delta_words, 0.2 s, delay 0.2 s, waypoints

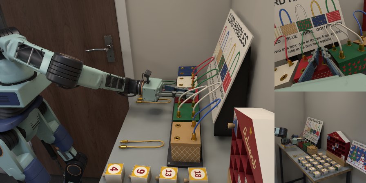R 158 476 870, 94 7 -33, -34 1 -94, 12. Base. Camera 584, -5 45 89, 99 11 0

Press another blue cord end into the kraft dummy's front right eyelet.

R left 1 down 1 tipaway 0 open 9 B500499500
